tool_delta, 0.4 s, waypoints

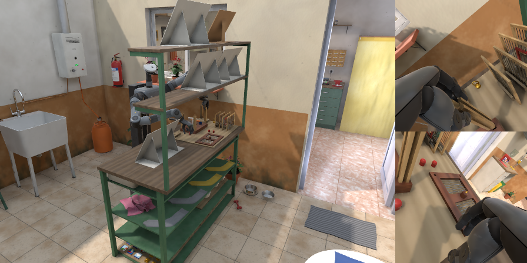R -89 862 2200, 0 100 0, 100 0 3, 37, tips 17 20 124, 26 73 125, 6 73 125, -13 40 67. L 84 741 2575, 1 100 0, -49 1 -87, 16, tips 17 -31 123, 25 -64 124, 6 -64 124, -13 -42 57. Base. Camera 1857, 0 36 93, 100 0 0

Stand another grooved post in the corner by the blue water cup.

R500500500500500500499t500500500i500500500m500500500r500500499 L499500509499500499486t502485495i499508498m500508497r500500500 B501500500
